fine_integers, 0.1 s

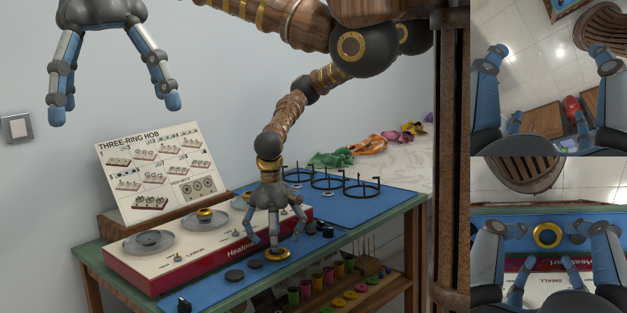R 427 11 70, 1 0 -100, 91 41 1, 91, tips 0 -55 179, 56 0 179, 0 55 179, -55 0 179. L 359 626 580, 0 0 -100, 0 -100 0, 195, tips 0 110 179, 110 0 179, 0 -110 179, -110 0 179. Base. Camera -171 1145 661, 51 -82 -25, -86 -51 -10
42742,1083,6987,17078,26293,35,9089,0,-5516,17869,5563,18,17881,2,5533,17861,-5543,-3,17897,35881,62608,57991,31398,-24,5,19540,0,10966,17888,10976,-3,17882,-1,-10981,17880,-10982,-2,17879,0,0,0

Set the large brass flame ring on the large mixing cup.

42676,1075,6083,17076,26340,43,9105,0,-5520,17867,5573,18,17874,3,5545,17855,-5555,-3,17890,35882,62594,57994,31411,-27,9,19540,0,10966,17888,10976,-3,17882,-1,-10981,17880,-10982,-2,17879,2,11,2
